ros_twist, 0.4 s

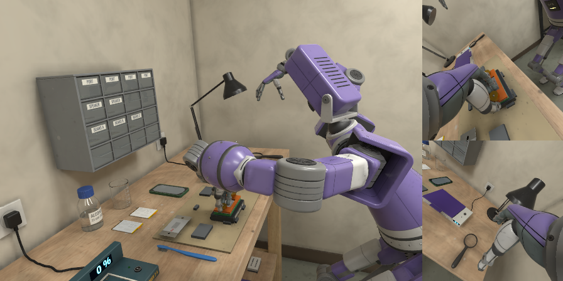R 376 -423 313, 0 0 -100, 100 0 0, 96, tips 15 -12 123, 21 106 124, 4 106 125, -13 107 122. L 474 217 65, 0 1 -100, 11 99 1, 32, tips 15 -23 124, 24 -70 126, 6 -70 125, -10 -41 65. Base. Camera 248 986 497, 30 -92 -26, -96 -29 -8

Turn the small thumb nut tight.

right_twist: {linear: {x: 0.000, y: 0.000, z: 0.000}, angular: {x: 0.00, y: 0.00, z: 0.00}}
right_gripper: {position: 0.096}
right_thumb: {thumb_x: 0.000, thumb_y: 0.000, thumb_z: 0.000}
right_index: {index_x: 0.000, index_y: 0.000, index_z: 0.000}
right_middle: {middle_x: 0.000, middle_y: 0.000, middle_z: 0.000}
right_ring: {ring_x: 0.000, ring_y: 0.000, ring_z: 0.000}
left_twist: {linear: {x: 0.000, y: -0.004, z: 0.000}, angular: {x: -0.01, y: 0.00, z: 0.01}}
left_gripper: {position: 0.029}
left_thumb: {thumb_x: 0.000, thumb_y: 0.000, thumb_z: 0.000}
left_index: {index_x: -0.002, index_y: 0.009, index_z: -0.002}
left_middle: {middle_x: 0.001, middle_y: 0.004, middle_z: -0.001}
left_ring: {ring_x: 0.000, ring_y: 0.001, ring_z: 0.003}
cmd_vel: {linear: {x: 0.000, y: 0.000}, angular: {z: 0.000}}
